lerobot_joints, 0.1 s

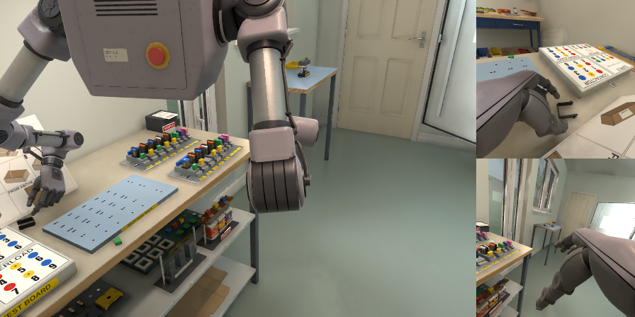R joints -46 11 139 17 -26 17, 316 -239 211, 45 38 -81, 89 -17 42, 96, tips 15 -12 123, 26 105 124, 5 106 125, -16 106 122, -40 102 103. L joints -29 41 95 55 -111 -103, 40 506 46, -52 39 -76, 51 85 8, 30, tips 15 -16 124, 23 -77 126, 5 -44 74, -11 -40 66, -27 -37 59. Torso joints 641. Base. Camera -708 -367 655, 87 23 -44, 25 -97 -3
{"right_j1.pos": -45.8, "right_j2.pos": 11.4, "right_j3.pos": 138.7, "right_j4.pos": 17.2, "right_j5.pos": -25.9, "right_j6.pos": 17.0, "right_grip.pos": 100, "right_thumb_x.pos": 15.0, "right_thumb_y.pos": -12.1, "right_thumb_z.pos": 123.1, "right_index_x.pos": 25.9, "right_index_y.pos": 105.5, "right_index_z.pos": 124.4, "right_middle_x.pos": 5.0, "right_middle_y.pos": 106.4, "right_middle_z.pos": 125.3, "right_ring_x.pos": -16.1, "right_ring_y.pos": 106.2, "right_ring_z.pos": 121.7, "right_little_x.pos": -39.7, "right_little_y.pos": 102.0, "right_little_z.pos": 103.2, "left_j1.pos": -29.2, "left_j2.pos": 41.2, "left_j3.pos": 94.5, "left_j4.pos": 54.9, "left_j5.pos": -111.0, "left_j6.pos": -102.9, "left_grip.pos": 31, "left_thumb_x.pos": 15.2, "left_thumb_y.pos": -15.8, "left_thumb_z.pos": 124.3, "left_index_x.pos": 23.2, "left_index_y.pos": -77.0, "left_index_z.pos": 125.6, "left_middle_x.pos": 5.0, "left_middle_y.pos": -43.6, "left_middle_z.pos": 74.1, "left_ring_x.pos": -11.3, "left_ring_y.pos": -40.2, "left_ring_z.pos": 66.1, "left_little_x.pos": -27.0, "left_little_y.pos": -37.2, "left_little_z.pos": 59.3, "t1.pos": 641.2, "forward.pos": 0.0, "left.pos": 0.0, "turn_left.pos": 0.0}

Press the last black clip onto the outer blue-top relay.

{"right_j1.pos": -45.9, "right_j2.pos": 11.5, "right_j3.pos": 138.7, "right_j4.pos": 17.2, "right_j5.pos": -25.8, "right_j6.pos": 17.1, "right_grip.pos": 100, "right_thumb_x.pos": 15.0, "right_thumb_y.pos": -12.0, "right_thumb_z.pos": 123.1, "right_index_x.pos": 25.9, "right_index_y.pos": 105.4, "right_index_z.pos": 124.4, "right_middle_x.pos": 5.0, "right_middle_y.pos": 106.3, "right_middle_z.pos": 125.3, "right_ring_x.pos": -16.1, "right_ring_y.pos": 106.2, "right_ring_z.pos": 121.8, "right_little_x.pos": -39.7, "right_little_y.pos": 102.0, "right_little_z.pos": 103.2, "left_j1.pos": -30.4, "left_j2.pos": 40.8, "left_j3.pos": 94.1, "left_j4.pos": 54.4, "left_j5.pos": -109.5, "left_j6.pos": -103.4, "left_grip.pos": 31, "left_thumb_x.pos": 15.1, "left_thumb_y.pos": -16.0, "left_thumb_z.pos": 124.3, "left_index_x.pos": 22.8, "left_index_y.pos": -77.0, "left_index_z.pos": 125.6, "left_middle_x.pos": 5.0, "left_middle_y.pos": -43.6, "left_middle_z.pos": 74.1, "left_ring_x.pos": -11.5, "left_ring_y.pos": -40.2, "left_ring_z.pos": 65.4, "left_little_x.pos": -27.2, "left_little_y.pos": -37.2, "left_little_z.pos": 59.4, "t1.pos": 641.1, "forward.pos": 0.0, "left.pos": 0.0, "turn_left.pos": 0.0}
